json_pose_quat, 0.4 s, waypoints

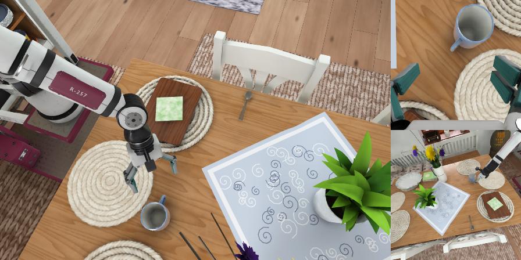R 803 -157 896, 23 -39 -89, -72 -68 12, 113. Camera 1022 -261 1639, -20 36 -91, 94 35 -7
{"arm": {"position": [0.803, -0.157, 0.896], "rotation": [0.142, 0.899, -0.371, 0.184], "gripper": 0.113}}

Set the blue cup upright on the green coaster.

{"arm": {"position": [0.821, -0.236, 0.893], "rotation": [0.093, 0.861, -0.466, 0.179], "gripper": 0.118}}
